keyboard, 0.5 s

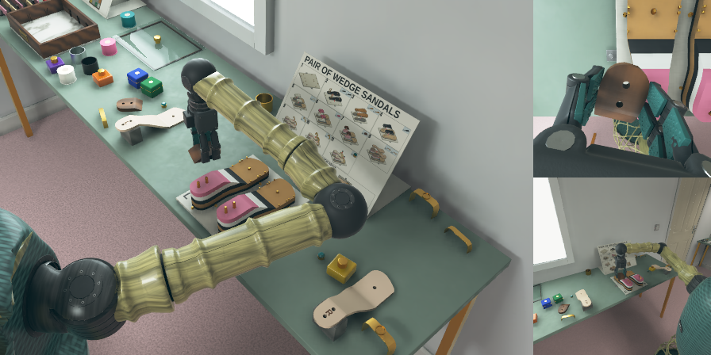R -161 1000 1132, 0 100 0, 40 0 -92, 57. Base. Camera 1138, 0 70 71, 100 0 0

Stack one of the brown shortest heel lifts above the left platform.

> a1 s16 e22 x11
